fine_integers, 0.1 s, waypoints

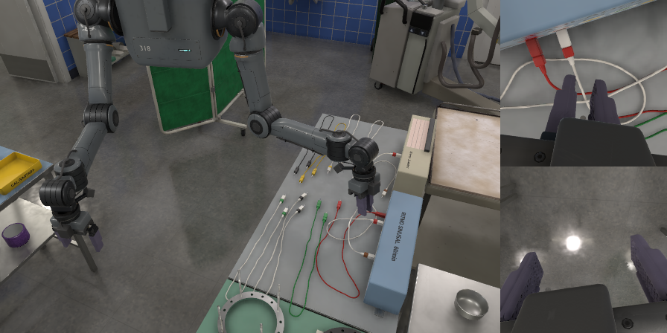R 585 -149 101, 0 0 -100, 0 -100 0, 94. L 295 673 86, 15 17 -97, 76 -65 0, 18. Base. Camera 1196 503 996, -75 -17 -65, -19 98 -3
58467,-14856,10060,-31410,2,11,9400,29483,67264,8647,-27561,-12590,-3175,1826,0,0,0

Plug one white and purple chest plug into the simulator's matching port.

58479,-14862,10063,-31415,9,1,9400,20488,67566,8544,-29215,-8373,-4023,1826,-55,-38,-4
